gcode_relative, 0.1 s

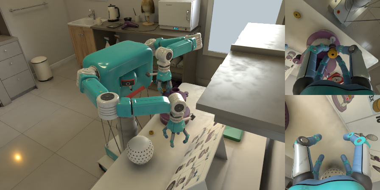R 560 -162 63, 0 0 -100, 29 -96 0, 74, tips 0 -43 123, 44 0 123, 0 44 123, -44 0 123. L 354 19 174, 0 -1 -100, -100 -2 0, 28, tips 0 21 123, 21 0 123, 0 -20 123, -21 0 122. Base. Camera 945 -754 783, -59 59 -55, 74 67 -6

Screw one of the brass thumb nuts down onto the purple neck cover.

T1 G91 G1 X0.0 Y0.0 Z0.0 A0.0 B0.0 C0.0 S73.6
T2 G91 G1 X0.0 Y0.0 Z0.0 A0.1 B0.0 C12.2 S31.6
T2 M100 (thumb) 0.0 1.0 0.4
